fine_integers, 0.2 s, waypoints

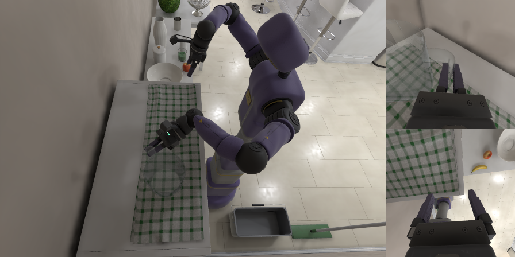R 339 -137 1453, 26 1 -97, -1 -100 -1, 68. L 473 247 1441, 79 51 -35, 54 -84 0, 9. Camera 390 511 2027, -9 -51 -85, -100 3 8
33865,-13669,145327,-31086,169,-4065,6800,47315,24666,144145,-22464,-6561,-15662,915

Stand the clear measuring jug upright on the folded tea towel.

33886,-13725,145315,-31093,163,-4074,6800,46939,24385,142789,-22072,-7126,-15476,18
